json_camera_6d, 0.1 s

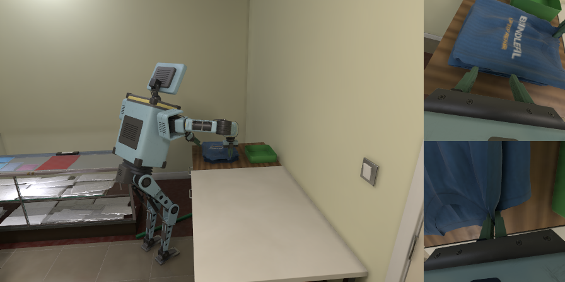R 142 111 2070, 1 94 34, 99 -4 9, 5. L -106 20 2240, 72 63 30, 10 33 -94, 69. Base. Camera 875, -1 -94 -34
{"right": {"position": [0.142, 0.111, 2.070], "rotation": [-0.100, -0.341, 0.935, 0.995, -0.045, 0.090], "gripper": 0.005}, "left": {"position": [-0.106, 0.020, 2.240], "rotation": [0.689, -0.703, -0.175, 0.100, 0.332, -0.938], "gripper": 0.069}, "base": [0.000, 0.000, 0.000]}

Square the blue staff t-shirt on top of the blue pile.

{"right": {"position": [0.142, 0.110, 2.070], "rotation": [-0.100, -0.339, 0.935, 0.995, -0.042, 0.091], "gripper": 0.000}, "left": {"position": [-0.106, 0.020, 2.240], "rotation": [0.689, -0.703, -0.175, 0.100, 0.332, -0.938], "gripper": 0.069}, "base": [0.000, 0.000, 0.000]}
